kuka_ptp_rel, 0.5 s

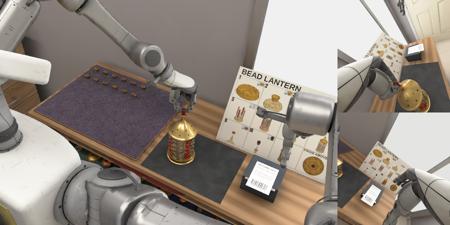R joints 62 121 -60 109 -71 52 -172, 473 -499 322, 0 0 -100, 100 0 0, 104, tips 9 -10 133, 25 112 135, 6 113 135, -11 113 131. L joints 132 25 -134 101 -5 2 149, 563 -153 226, 3 -2 -100, -57 82 -4, 3, tips 16 -36 134, 17 -62 135, 7 -48 68, -11 -47 61. Torso joints 679. Base. Camera -176 -509 939, 65 37 -67, 50 -86 2

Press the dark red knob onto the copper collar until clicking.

R: PTP_REL {A1 -0.01, A2 -0.13, A3 0.05, A4 -0.14, A5 -0.03, A6 0.10, A7 -0.01}
L: PTP_REL {A1 -0.05, A2 -0.04, A3 0.01, A4 -0.19, A5 0.19, A6 0.16, A7 -0.19}
L: GRIP(0.0)
L: SET_thumb({thumb_x -0.9, thumb_y 8.1, thumb_z 6.1})
L: SET_index({index_x -1.8, index_y -7.1, index_z 6.0})
L: SET_ring({ring_x 0.0, ring_y 0.0, ring_z -0.9})
